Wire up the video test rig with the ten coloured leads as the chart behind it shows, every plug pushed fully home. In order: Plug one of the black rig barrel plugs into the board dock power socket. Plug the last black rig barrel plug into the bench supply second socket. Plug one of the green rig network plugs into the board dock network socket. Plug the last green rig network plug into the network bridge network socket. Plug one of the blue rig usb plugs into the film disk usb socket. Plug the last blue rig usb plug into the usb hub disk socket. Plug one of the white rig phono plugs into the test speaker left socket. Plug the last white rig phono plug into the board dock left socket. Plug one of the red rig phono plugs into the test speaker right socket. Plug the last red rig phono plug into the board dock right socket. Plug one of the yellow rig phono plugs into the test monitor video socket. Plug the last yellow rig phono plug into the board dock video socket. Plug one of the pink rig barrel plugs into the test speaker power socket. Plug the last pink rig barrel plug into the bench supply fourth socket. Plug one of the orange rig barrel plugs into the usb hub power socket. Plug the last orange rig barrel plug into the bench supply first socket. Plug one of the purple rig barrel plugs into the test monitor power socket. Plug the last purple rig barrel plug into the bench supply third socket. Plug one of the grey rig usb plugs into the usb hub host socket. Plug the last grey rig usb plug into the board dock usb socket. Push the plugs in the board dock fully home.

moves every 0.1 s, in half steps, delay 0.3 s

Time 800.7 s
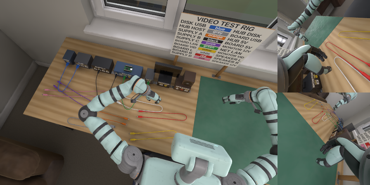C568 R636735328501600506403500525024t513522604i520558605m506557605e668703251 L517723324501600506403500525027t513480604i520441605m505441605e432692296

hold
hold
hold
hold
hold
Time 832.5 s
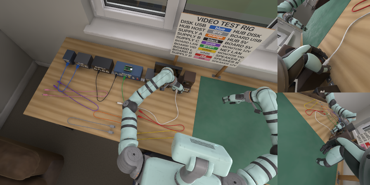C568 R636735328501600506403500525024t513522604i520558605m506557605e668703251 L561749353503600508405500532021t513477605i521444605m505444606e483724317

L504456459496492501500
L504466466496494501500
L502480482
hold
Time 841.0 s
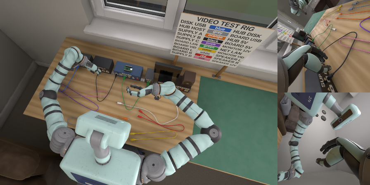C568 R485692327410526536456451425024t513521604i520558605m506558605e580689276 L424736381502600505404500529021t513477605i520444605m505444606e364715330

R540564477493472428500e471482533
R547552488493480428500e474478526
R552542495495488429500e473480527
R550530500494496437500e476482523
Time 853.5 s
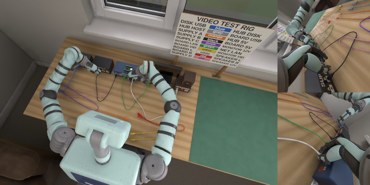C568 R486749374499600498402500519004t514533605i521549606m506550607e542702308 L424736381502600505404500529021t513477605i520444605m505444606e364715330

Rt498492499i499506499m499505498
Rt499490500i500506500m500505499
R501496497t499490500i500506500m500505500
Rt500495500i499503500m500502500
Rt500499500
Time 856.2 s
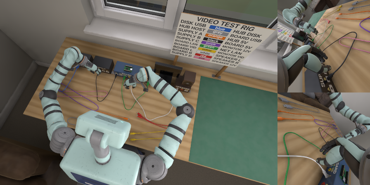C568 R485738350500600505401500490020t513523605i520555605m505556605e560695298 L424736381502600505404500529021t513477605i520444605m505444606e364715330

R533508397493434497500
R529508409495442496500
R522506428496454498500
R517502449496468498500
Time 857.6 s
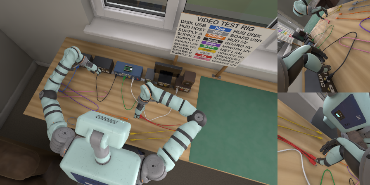C568 R498742312499600500442500418020t513523605i520555605m505556605e569692291 L424736381502600505404500529021t513477605i520444605m505444606e364715330

R514530510
R509524506
R503518501
R502514499
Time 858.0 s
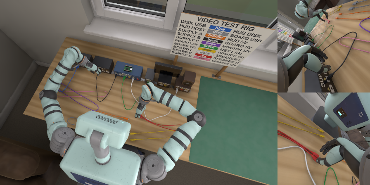C568 R500748314499600500442500419020t513523605i520555605m505556605e569695291 L424736381502600505404500529021t513477605i520444605m505444606e364715330

R502512499
hold
hold
Ri500501500
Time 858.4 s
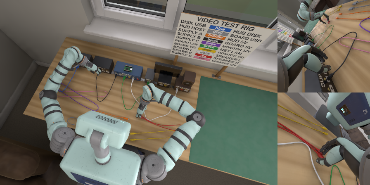C568 R501752315499600500442500419020t513523605i520555605m505556605e569697291 L424735381502600505404500529021t513477605i520444605m505444606e364715330

hold
R499498496
R497500495
R495500492
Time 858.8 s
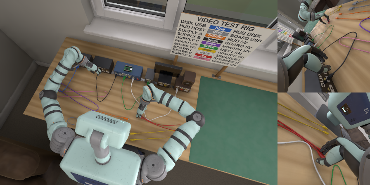C568 R501753315499600500442500419020t513523605i520555605m505556605e569697291 L424736381502600505404500529021t513477605i520444605m505444606e364715330

R495500489i501502501
R495500489
R493500490
R493500490
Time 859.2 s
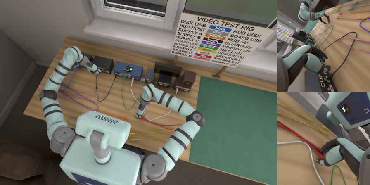C568 R500753314499600500442500419020t513523605i520555605m505556605e569698291 L424736381502600505404500529021t513477605i520444605m505444606e364715330

Ri500502500
R499498496
hold
hold
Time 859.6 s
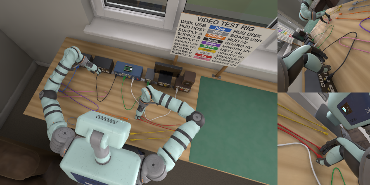C568 R499753312499600500442500419020t513523605i520555605m505556605e569698291 L424736381502600505404500529021t513477605i520444605m505444606e364715330

Ri499500500
Ri500499500
Ri500499500
hold
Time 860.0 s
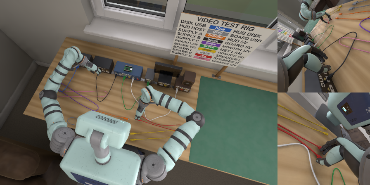C568 R499754312499600500442500419020t513523605i520556605m505556605e569698291 L424736381502600505404500529021t513477605i520444605m505444606e364715330

hold
R503500501
R505502504
R504506502
R502508499
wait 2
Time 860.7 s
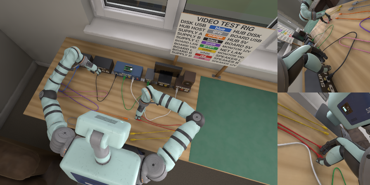C568 R500754313499600500442500419020t513523605i520556605m505556605e569699291 L424736381502600505404500529021t513477605i520444605m505444606e364715330

hold
hold
hold
hold
hold
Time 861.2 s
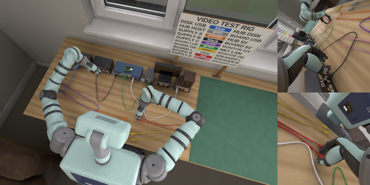C568 R500755313500600500442500419020t513523604i520556605m505556605e569699291 L424736381502600505404500529021t513477605i520444605m505444606e364715330

Rt500505500i500495500m500496500
hold
Ri500495500m500495500
Rt500506500i500494500m500495500
Rt500507499i500495500m500495500
Rt500507499i500494500m500495500
Rt500509499i500494500m500495500
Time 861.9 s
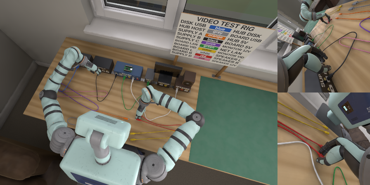C568 R500755313500600501442500419014t513524605i520550606m505551605e569699291 L424736381502600505404500529021t513477605i520444605m505444606e364715330

Rt500505499m500499500
Rt500510497i499497498m500497498
Rt501517493i498494496m499494496
Rt502522491i497492495m499492495
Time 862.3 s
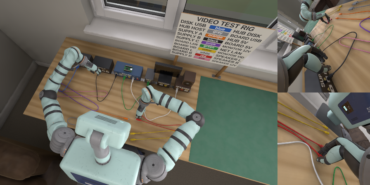C568 R500755313500600501442500419007t513526606i521545606m505547606e569699291 L424736381502600505404500529021t513477605i520444605m505444606e364715330

hold
Rm500492496
hold
hold
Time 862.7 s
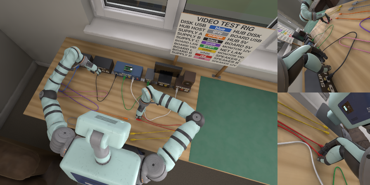C568 R500755313500600500442500419005t513528604i520545605m505547605e569699291 L424736381502600505404500529021t513477605i520444605m505444606e364715330

R501482497500502500500
R504462499
R523446506498512504500
R548442514495524508500
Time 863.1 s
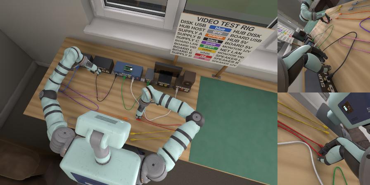C568 R500754313500600500441500419005t513529604i520545605m506547605e569698291 L424736381502600505404500529021t513477605i520444605m505444606e364715330

R574448521494534509500
R592454528493542512500
R600460533493548514500
R603468533494550513500
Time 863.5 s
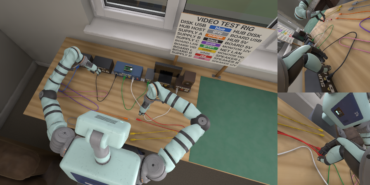C568 R510742316495600498429495430005t513529604i520545605m506547605e576693283 L424735381502600505404500529021t513477605i520444605m505444606e364715330

R605480532494550513500
R606492534495550515500
R606506534497550514500
R603518533500550514500
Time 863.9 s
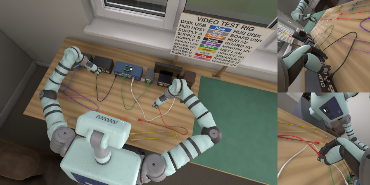C568 R532735324483598497409483462005t513529604i520545605m506547605e584692269 L424735381502600505404500529021t513477605i520444605m505444606e364715330

R598526529502548513500e509516480
R592530528500546512500
R572532530501536509500
R549536528502524506500
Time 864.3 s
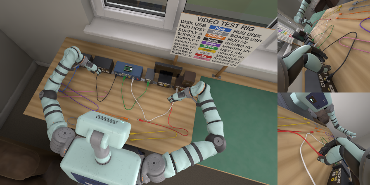C568 R555739333471596505404471499005t513529604i520545605m506547605e588695262 L424735381502600505404500529021t513477605i520444605m505444606e364715330

R527536523501512502500
R510532520502504499500
R499518510
R497504502
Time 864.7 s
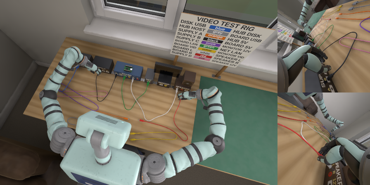C568 R567746339467594511408465517005t513529604i520545605m506547605e587700264 L424735381502600505404500529021t513477605i520444605m505444606e364715330

hold
hold
hold
hold
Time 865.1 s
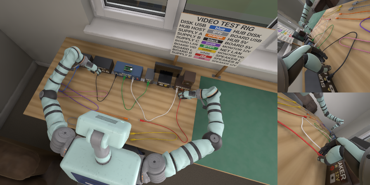C568 R567749341467594511408466517005t513529604i520545605m506547605e586702265 L424735381502600505404500529021t513477605i520444605m505444606e364715330

hold
hold
hold
R496496498
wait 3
R500496512497498502500
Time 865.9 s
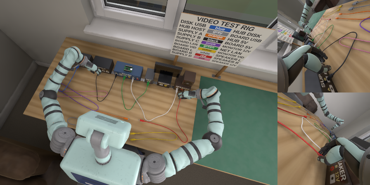C568 R567749341468594511408466517005t513529604i520545605m506547605e586702265 L424735381502600505404500529021t513477605i520444605m505444606e364715330

R503496527494494502500
R501498528494494502500
R503498522496498501500
R503496515
R500496512
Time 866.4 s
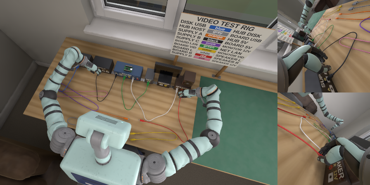C568 R568749345466594508408465516005t513529604i520545605m506547605e582703274 L424735381502600505404500529021t513477605i520444605m505444606e364715330

R504496509
R507498510
R505498511
R502498511
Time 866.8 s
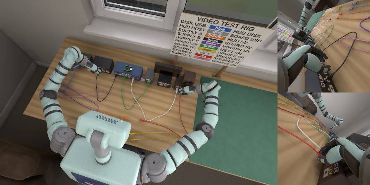C568 R569749349466594506408465516005t513529604i520546605m506547605e579704279 L424735380502600506404500529021t513477605i520444605m505444606e364715330

R503500508
R505500504502500499500
R503498505
R502496506
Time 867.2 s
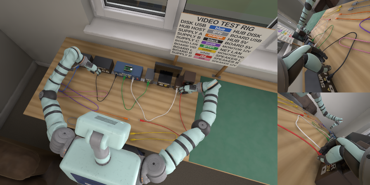C568 R569749350466594506408465516005t515530604i521548606m506549606e576705283 L424735380502600506404500529021t513477605i520444605m505444606e364715330

R498496504
R495498503
R497500502
R499502503
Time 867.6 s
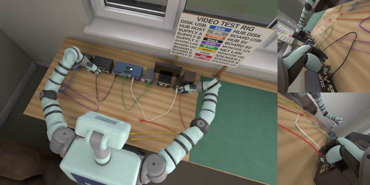C568 R570749351466594506407465515005t515531603i521549606m506549606e575705284 L424736381502600505404500529021t513477605i520444605m505444606e364715330

R502500503
R504496502
R501496497
R496496491
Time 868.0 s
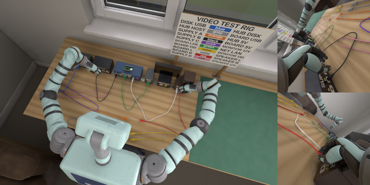C568 R570749351466594506407465515005t516531603i521549606m506549606e574706285 L424735380502600506404500529021t513477605i520444605m505444606e364715330

hold
hold
Rt501515494i498489496
Rt501517493i497488496
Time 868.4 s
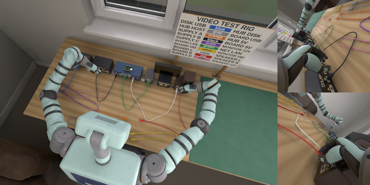C568 R570749351466594506407466515005t514531603i520548606m506549606e576705282 L424736381502600505404500529021t513477605i520444605m505444606e364715330

R497496495t501513495i498491497m499492496
Rt500505499i499497499m500497499
Rt500499500i500501500m500501500
Ri500502500m500502500
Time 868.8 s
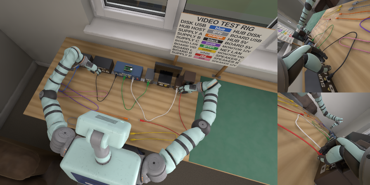C568 R570749351466594506407466516005t514531604i520548606m506549606e577705282 L424735381502600505404500529021t513477605i520444605m505444606e364715330

Rt500499500i500502500m500502500
Rt500498500i500503500m500502500
Rt500494500i500507500m500506500
Ri500506499m500505499
Rt499496500
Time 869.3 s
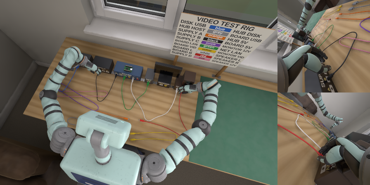C568 R570749351466594506407466516009t514529604i520550606m506551606e577705282 L424735381502600505404500529021t513477605i520444605m505444606e364715330

Rm499501499
R497494495
R496480493
R495466492499500496500i500499500
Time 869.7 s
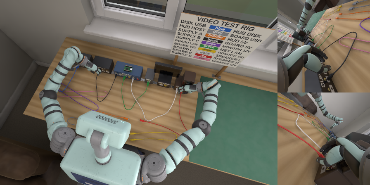C568 R570749351466594506407466516020t513523604i520556605m506556605e577705282 L424735381502600505404500529021t513477605i520444605m505444606e364715330

R486458483497504485500
R477456476498508475500
R473458473500510467500
R473464473499510465500
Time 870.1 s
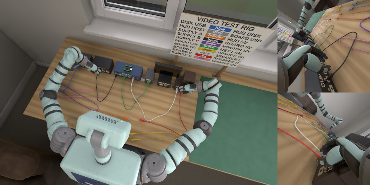C568 R569745350469595506406469516020t513523604i520556605m505556605e580700277 L424736381502600505404500529021t513477605i520444605m505444606e364715330

R476474478499510469500
R483482485500508478500
R492488491498504489500
R497494495499500498500
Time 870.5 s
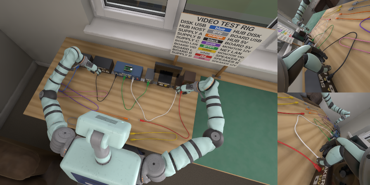C568 R564737344494600506403493524020t513523604i520555605m505556605e586690265 L424735380502600505404500529021t513477605i520444605m505444606e364715330

hold
hold
hold
hold
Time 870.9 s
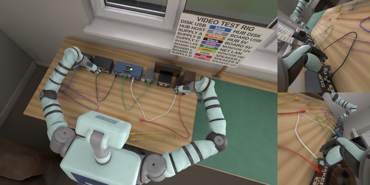C568 R563736343502600506404500526020t513523604i520555605m505556605e586689264 L424736381502600505404500529021t513477605i520444605m505444606e364715330

hold
R484498487499488498500
R466500477499476498500
R450502468498464501500
R436504456498454501500
R423504448497444499500
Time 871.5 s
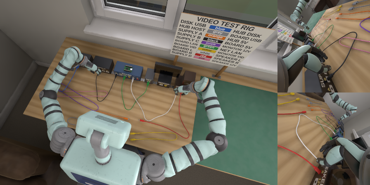C568 R561736341502600506402500520020t513523604i520555605m505556605e586689264 L424735381502600505404500529021t513477605i520444605m505444606e364715330

R414504442497436499500
R410506439497434499500e486496530
R409506438496434501500e482494538
R407506439496432501500
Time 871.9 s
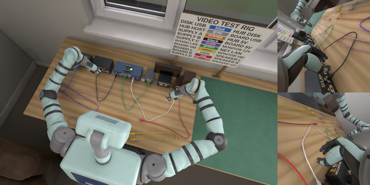C568 R546737331500600505402501482020t513523604i520555605m505556605e585688266 L424735381502600505404500529021t513477605i520444605m505444606e364715330

R408506440497432499500
R410506439496432498500
R413506440496436498500
R422506446497442499500
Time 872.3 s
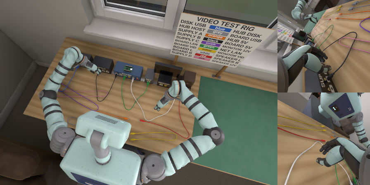C568 R526739318499600503423501436020t513523604i520555605m505556605e581687274 L424735381502600505404500529021t513477605i520444605m505444606e364715330

R432504454497450499500
R448502465498462501500
R464500474498474501500
R483498485
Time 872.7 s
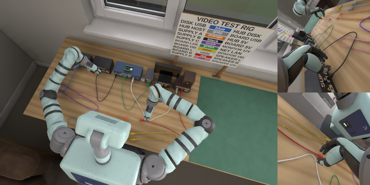C568 R508741306500600501461501408020t513523604i520555605m505556605e571688287 L424736381502600505404500529021t513477605i520444605m505444606e364715330

R496498493500496500500
R501498497
hold
hold
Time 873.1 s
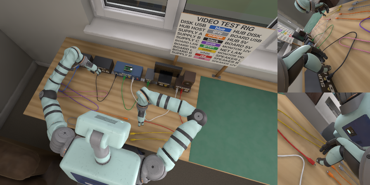C568 R502742301500600500476500403020t513523604i520555605m505556605e567688291 L424736381502600505404500529021t513477605i520444605m505444606e364715330

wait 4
R502498499
hold
R502498496
hold
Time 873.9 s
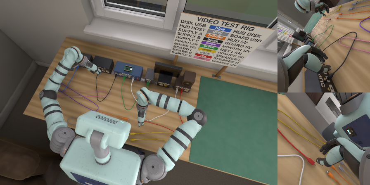C568 R502742301500600500477500403020t513523604i520555605m505556605e567688291 L424736381502600505404500529021t513477605i520444605m505444606e364715330

R501498497
R502500499
R504512502
R507526503
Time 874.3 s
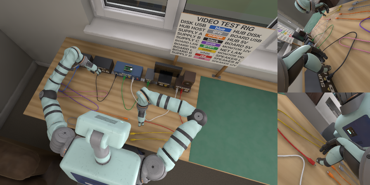C568 R502742301500600500477500403020t513523604i520555605m505556605e568688291 L424736381502600505404500529021t513477605i520444605m505444606e364715330

R509534503501498502500
R512536504
R508532502500498500500
R503528501
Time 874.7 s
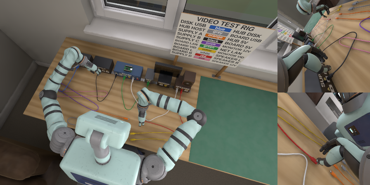C568 R503748302500600500477500403020t513523604i520555605m505556605e568691291 L424736381502600505404500529021t513477605i520444605m505444606e364715330

R500522500
R501514497
R501506497
R501502497
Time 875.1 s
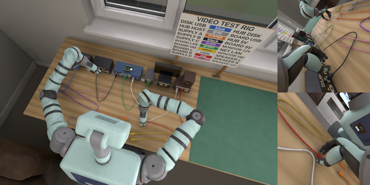C568 R504754303499600500478500402020t513523604i520555605m505556605e568694292 L424736381502600505404500529021t513477605i520444605m505444606e364715330

Rt500505500i499498500m500498500
Rt501509498i499496499m500496499
Rt501512497i499495499m500495499
Rt501510498
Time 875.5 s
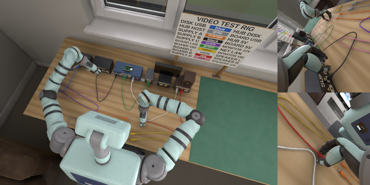C568 R504755303500600500478500402020t513523604i520555605m505556605e568695292 L424736381502600505404500529021t513477605i520444605m505444606e364715330

Rt499495501i500504501m500503501
Rt499490502i501506501
Rt499489502m500504501
Rt499490502i501506502
